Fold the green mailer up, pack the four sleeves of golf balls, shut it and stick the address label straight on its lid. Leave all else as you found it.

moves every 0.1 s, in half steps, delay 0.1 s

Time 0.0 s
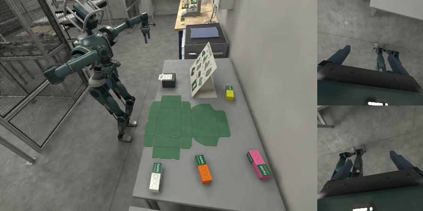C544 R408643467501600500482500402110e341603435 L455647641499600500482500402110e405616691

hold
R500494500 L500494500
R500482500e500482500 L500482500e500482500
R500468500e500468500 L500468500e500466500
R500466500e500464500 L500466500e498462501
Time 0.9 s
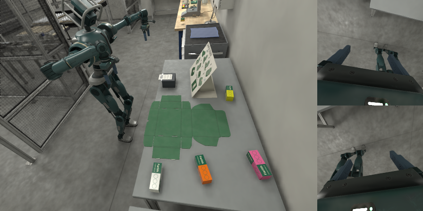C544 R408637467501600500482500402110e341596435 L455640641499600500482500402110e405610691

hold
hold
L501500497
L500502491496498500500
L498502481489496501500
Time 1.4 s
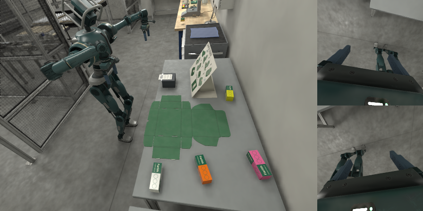C544 R408637467501600500482500402110e341596435 L455640640499600498483498401110e405610691

L495502471483492502500
L494500461479490503500
L493498448474486506500
L490496438468482507500
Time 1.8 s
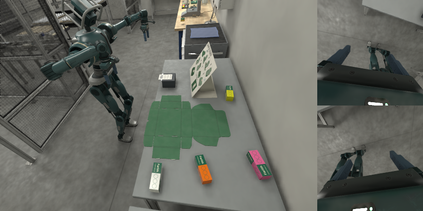C544 R408637467501600500482500402110e341596435 L454640632498599484490484402110e405610691

L487490431462478509500
L485482423458474514500
L483472415454470520500e492500502
L481460411449468527500e493496503
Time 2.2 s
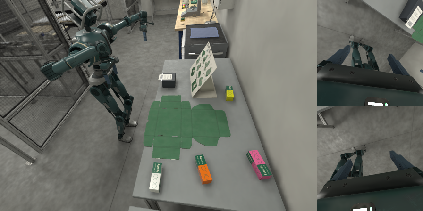C544 R408637467501600500482500402110e341596435 L450637616494589455511456411110e404611692

L483448410445464533500
L486436411442458541500
L491422418439456549500
L499410425439454558500
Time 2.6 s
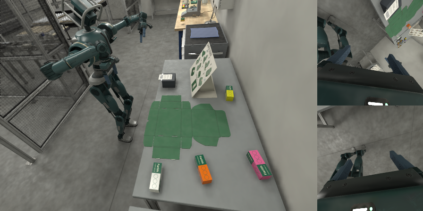C544 R408637467501600500482500402110e341596435 L447621595490555417556434450110e403612693

L510400438437452568500
L521394452435452576500
L537394471435454585500
L554400487434456594500
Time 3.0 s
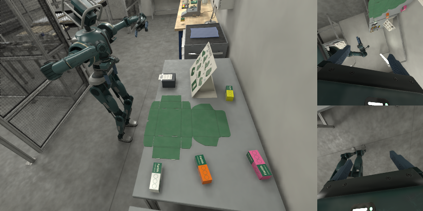C544 R408637467501600500482500402110e341596435 L453599586503510401595470500110e401613693

L569414504435456600500
L581430521435456605500
L590454539433458610500
L595480550432462613500
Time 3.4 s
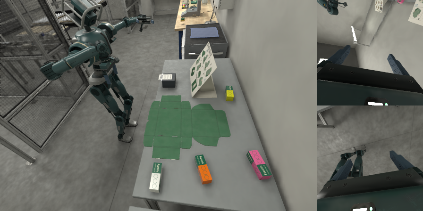C544 R408637467501600500482500402110e341596435 L468586590534482408587542524110e399614694

L594504557432462613500
L586522558435462609500
L572536556435464605500
L555546553437464599500
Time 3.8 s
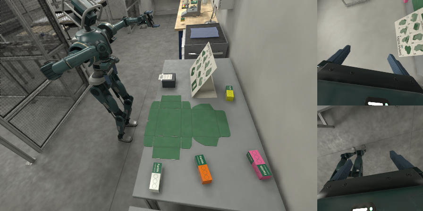C544 R408637467501600500482500402110e341596435 L488591603574489434512599496110e398612695

L541558547442464595500
L523562542446464591500
L507570537453464587500
L490572534461466581500
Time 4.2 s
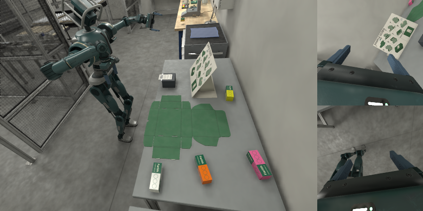C544 R408637467501600500482500402110e341596435 L492603611586518451460583460110e399612694

L477572531471466574500
L464570531479468570500
L453564527485470565500
L446558526491472560500
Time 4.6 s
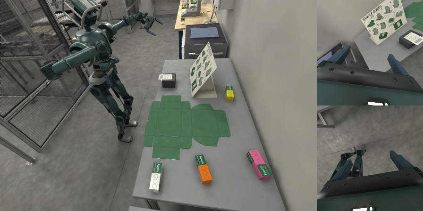C544 R408637467501600500482500402110e341596435 L485618617576554464438545436110e400611694

L442550523494476556500
L439542521497480553500
L438534519500482547500
L440526518502484541500
